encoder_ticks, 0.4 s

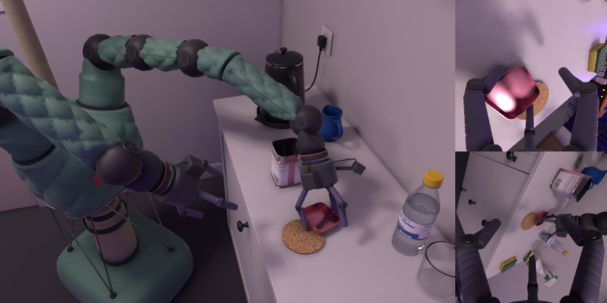R joints 1 33 9 90 39 32 -58, 659 -67 138, 36 61 -71, -46 78 43, 102. L joints 0 80 -7 37 4 43 -123, 858 87 27, 45 -35 -82, 76 -33 56, 95. Torso joints 148. Camera 1000 -475 687, -47 63 -62, 83 56 -6
2062,2429,2148,3075,2496,2409,1384,102,2049,2959,1966,2468,2094,2538,643,95,148

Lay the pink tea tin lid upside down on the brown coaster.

2065,2435,2151,3066,2519,2414,1355,102,2051,2956,1964,2468,2109,2545,641,85,148
